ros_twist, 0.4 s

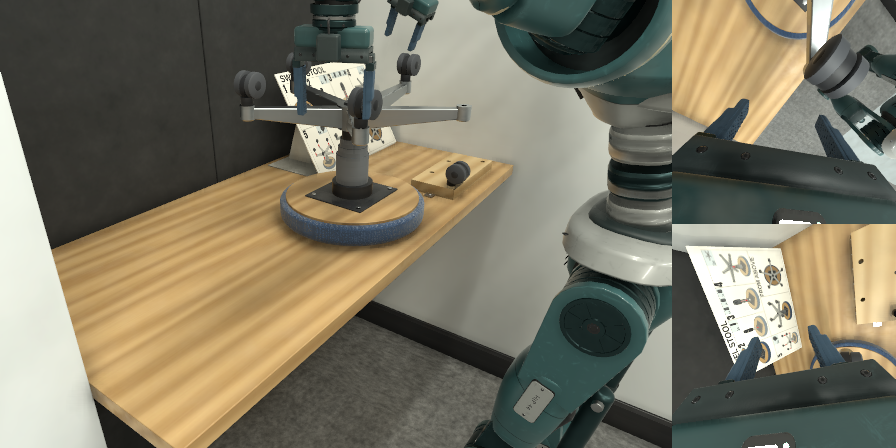R 648 -305 361, 42 -16 -89, -91 -10 -41, 65. L 391 220 316, 0 0 -100, -87 -50 0, 93. Base. Camera -141 796 507, 60 -66 -45, -74 -68 1

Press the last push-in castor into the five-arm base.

right_twist: {linear: {x: -0.173, y: -0.057, z: -0.142}, angular: {x: -0.15, y: 0.01, z: 1.18}}
right_gripper: {position: 0.065}
left_twist: {linear: {x: 0.000, y: 0.000, z: 0.000}, angular: {x: 0.00, y: 0.00, z: 0.00}}
left_gripper: {position: 0.093}
cmd_vel: {linear: {x: 0.000, y: 0.000}, angular: {z: 0.000}}
